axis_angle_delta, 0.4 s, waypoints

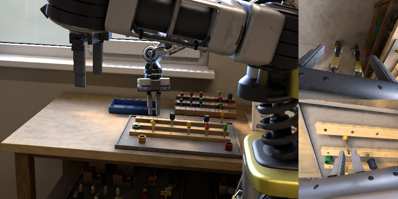R 330 -479 64, -10 26 -96, -93 -37 0, 16. L 399 64 314, 0 0 -100, 0 -100 0, 110. Base. Camera 148 847 502, 14 -95 -28, -99 -16 4

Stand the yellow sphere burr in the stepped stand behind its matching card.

right position: 0.1 0.0 -3.4; rotation: 0.34 0.01 -0.94 1.7
base: 0.0 0.0 0.0
